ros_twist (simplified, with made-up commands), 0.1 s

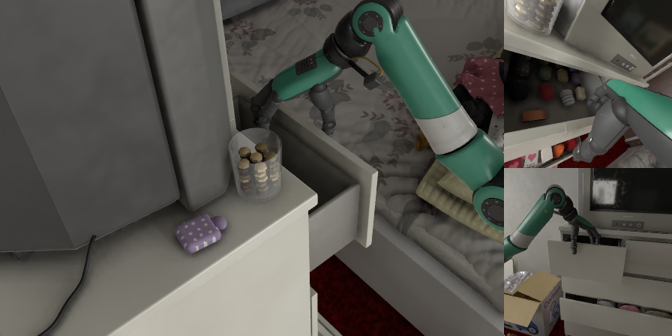R 644 -431 157, 5 -9 -99, 99 -9 5, 99, tips 22 -2 154, 30 118 155, 6 118 155. Camera 725 447 934, 1 -71 -71, -99 7 -8

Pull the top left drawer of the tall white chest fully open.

twist: {linear: {x: -0.020, y: -0.018, z: 0.003}, angular: {x: 0.00, y: 0.00, z: 0.00}}
gripper: {position: 0.099}
thumb: {thumb_x: 0.000, thumb_y: 0.000, thumb_z: 0.000}
index: {index_x: 0.000, index_y: 0.000, index_z: 0.000}
middle: {middle_x: 0.000, middle_y: 0.000, middle_z: 0.000}
